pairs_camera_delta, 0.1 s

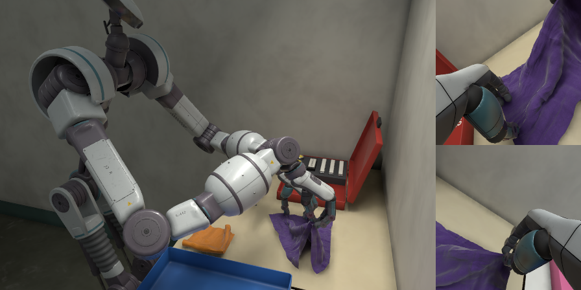R 300 231 1154, -1 93 37, 94 13 -31, 0, tips 22 54 151, 31 70 154, 6 67 153. L 294 253 1404, 0 92 38, -95 -12 30, 48, tips 21 -24 153, 30 -92 155, 6 -92 154. Base. Camera 802, 0 -92 -38

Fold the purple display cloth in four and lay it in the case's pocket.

R: position x=+0 y=+0 z=+0 thumb thumb_x=+1 thumb_y=+11 thumb_z=-4 index index_x=-1 index_y=-11 index_z=-4 middle middle_x=-1 middle_y=-2 middle_z=-1 | L: position x=+13 y=-10 z=-10 rotation rx=+0.0 ry=+0.0 rz=+0.1 grip=+10 thumb thumb_x=+1 thumb_y=+5 thumb_z=+0 index index_x=+0 index_y=-4 index_z=+0 middle middle_x=+0 middle_y=-6 middle_z=+0
